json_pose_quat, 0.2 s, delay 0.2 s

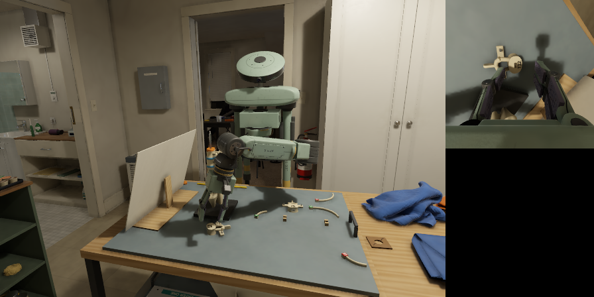R 789 -77 937, 9 -28 -96, 49 -82 29, 56. Base. Camera 1518 190 1355, -93 -28 -24, -28 96 -4
{"arm": {"position": [0.789, -0.077, 0.937], "rotation": [0.149, 0.955, 0.257, 0.007], "gripper": 0.056}, "base": [0.000, 0.000, 0.000]}

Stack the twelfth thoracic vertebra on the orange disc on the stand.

{"arm": {"position": [0.788, -0.077, 0.936], "rotation": [0.191, 0.855, 0.481, -0.025]}}
